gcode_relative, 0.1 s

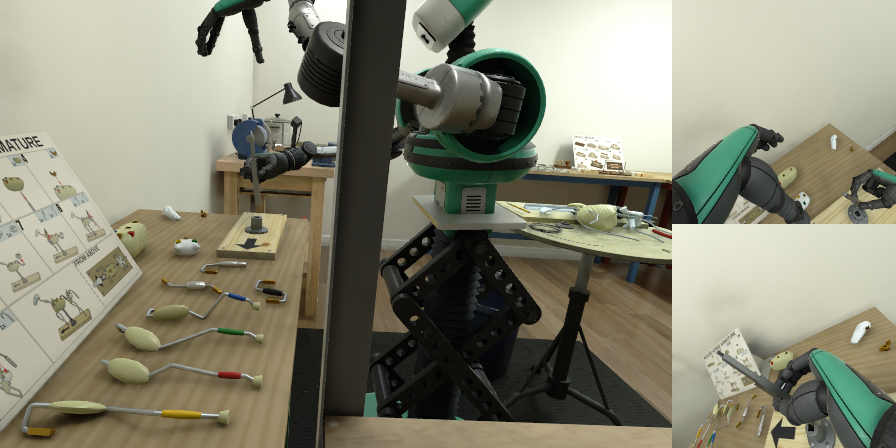R 478 -86 1015, 5 97 -24, 100 -6 -5, 7, tips 16 36 124, 24 58 125, 7 58 125, -10 43 56, -22 42 51. L 518 12 1287, 5 -22 -97, -99 14 -9, 96, tips 15 12 123, 21 -106 124, 4 -106 125, -13 -107 122, -28 -104 102. Base. Camera 318 995 1190, -5 -96 -26, -100 3 7

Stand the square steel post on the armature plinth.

T1 G91 G1 X-1.4 Y1.4 Z-0.1 A3.1 B-0.7 C0.8 S0.0
